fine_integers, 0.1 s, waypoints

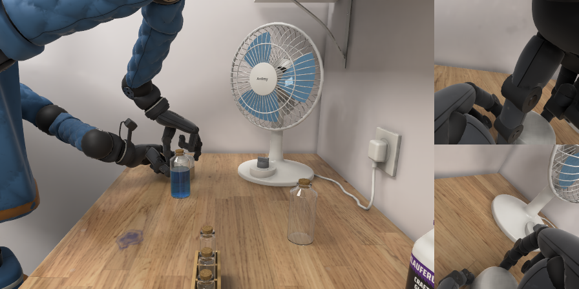R 458 -267 970, 2 -1 -100, 83 -56 2, 37, tips 17 8 124, 27 80 125, 6 45 63, -14 43 56. L 451 -247 931, 53 -63 -57, -77 -64 -1, 37, tips 16 -8 123, 26 -79 125, 6 -45 63, -14 -42 56. Camera -51 -906 1210, 68 69 -24, 71 -70 0
45833,-26682,96952,27600,14595,250,3748,1690,822,12373,2651,7958,12505,560,4482,6304,-1360,4321,5594,45129,-24717,93080,22491,-10626,11856,3737,1628,-834,12332,2649,-7934,12517,560,-4508,6350,-1351,-4236,5645

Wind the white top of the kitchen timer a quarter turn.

45896,-26676,96914,27600,14648,216,2242,2011,2430,12269,2552,6260,12184,560,4485,6296,-1344,4278,5632,45088,-24672,93139,22564,-10553,11880,3977,1620,-625,12328,2655,-8151,12522,560,-4514,6347,-1341,-4240,5636
